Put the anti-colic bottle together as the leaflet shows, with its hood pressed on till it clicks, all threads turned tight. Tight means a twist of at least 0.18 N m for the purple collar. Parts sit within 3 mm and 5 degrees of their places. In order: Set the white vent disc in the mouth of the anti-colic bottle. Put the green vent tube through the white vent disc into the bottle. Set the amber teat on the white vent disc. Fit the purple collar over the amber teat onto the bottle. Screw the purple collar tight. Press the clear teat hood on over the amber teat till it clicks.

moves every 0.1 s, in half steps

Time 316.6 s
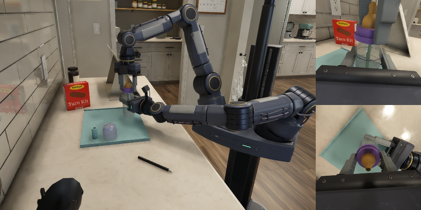C522 R472587505501600500589500454057e538504538 L468597509430500571571500570054e576581429

R503500500499524501500
L503498500499500501500
hold
hold
R503498500501454501500
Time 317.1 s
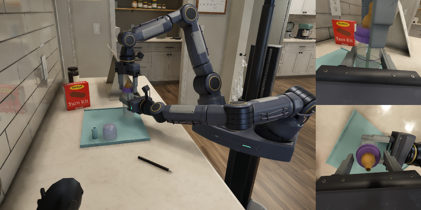C522 R472587505500600500584500445072e539504538 L468597509430500571571500570054e576581429

R503498500501408501500
R503498500500390500500
R504498502500388500500
R504498502500390500500
R503496500500388500500e496504507
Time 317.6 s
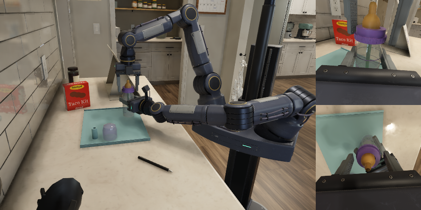C522 R472587505500600500593500537072e539504539 L468597509430500571571500570054e576581429

R503496500500390500500
R503498503500390500500
R503498500500390500500
R503498500500388500500
R503498500501388501500
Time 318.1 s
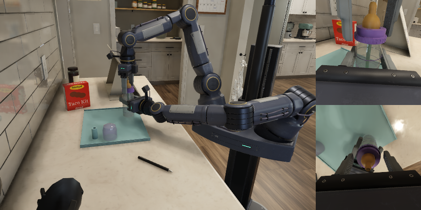C522 R472587505500600500515500599072e538505540 L468597509430500571571500570054e576581429

R503498500501390501500
R504496502500390500500
R504496502500390500500
R503498500501388501500
R503498500501388501500
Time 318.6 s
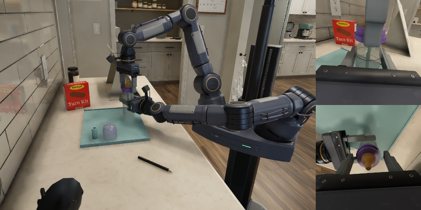C522 R472587505499600500422500563072e538505540 L468597509430500571571500570054e576581429

R503498500500390500500
R503498503500388500500
R503498503501390501500
R503498500501388501500
R503498500500388500500
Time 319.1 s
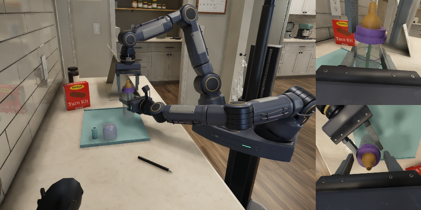C522 R472587505499600500406500465072e538505540 L468597509430500571571500570054e576581429

R503498500500390500500
R504496502501390501500
R504496502501396501500
R503498500500436500500
hold
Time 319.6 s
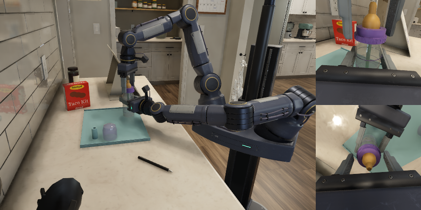C522 R472587505500600500469500405072e538505541 L468597509430500571571500570054e576581429

R503498500
R504498502500500500474
hold
R503498500
hold
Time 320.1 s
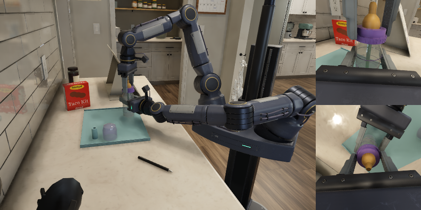C522 R472587505500600500471500404057e538505541 L468597509430500571571500570054e576581429

hold
hold
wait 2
R503498500500546500500
R504498502500592500500
R504498502500608500500
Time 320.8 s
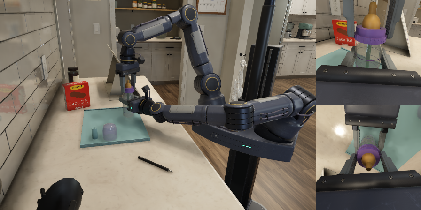C522 R472587505500600500433500426057e538505540 L468597509430500571571501570054e576581429

R503498503500608500500
R501498501500608500500
R503498500500608500500
R504498502500608500500
R504498502500610500500
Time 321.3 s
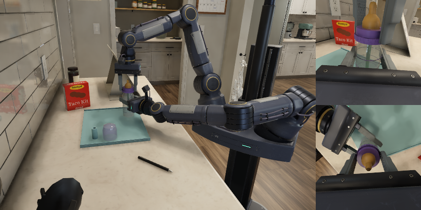C522 R472587505500600500402500518057e539504540 L468597509430500571571501570054e576581429

R504498502500610500500
R503498500500610500500
R504498502500608500500
R504498502500608500500
R504498502500612500500
